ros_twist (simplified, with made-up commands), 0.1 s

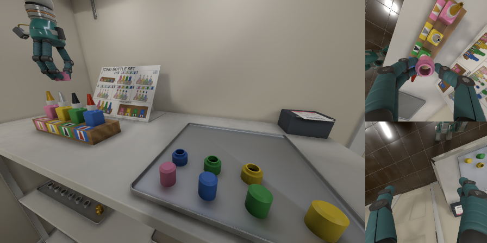R 398 -317 367, 1 0 -100, 0 100 0, 126, tips 0 -75 146, 12 74 147, -12 74 147. L 267 656 215, 1 -1 -100, 70 71 0, 30, tips 0 23 145, 12 -24 146, -12 -23 147. Base. Head 39 20. Camera 180 58 206, 73 59 -34, 63 -78 0

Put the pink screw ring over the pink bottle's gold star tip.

right_twist: {linear: {x: 0.000, y: 0.000, z: 0.000}, angular: {x: 0.00, y: 0.00, z: 0.00}}
right_gripper: {position: 0.126}
right_thumb: {thumb_x: 0.000, thumb_y: 0.000, thumb_z: 0.000}
right_index: {index_x: 0.000, index_y: 0.000, index_z: 0.000}
right_middle: {middle_x: 0.000, middle_y: 0.000, middle_z: 0.000}
left_twist: {linear: {x: -0.063, y: 0.224, z: 0.036}, angular: {x: 0.03, y: -0.02, z: 0.65}}
left_gripper: {position: 0.015}
left_thumb: {thumb_x: 0.000, thumb_y: 0.000, thumb_z: 0.000}
left_index: {index_x: 0.000, index_y: 0.000, index_z: 0.000}
left_middle: {middle_x: 0.000, middle_y: 0.000, middle_z: 0.000}
cmd_vel: {linear: {x: 0.000, y: 0.000}, angular: {z: 0.00}}
head: {pan: 0.00, tilt: 0.00}
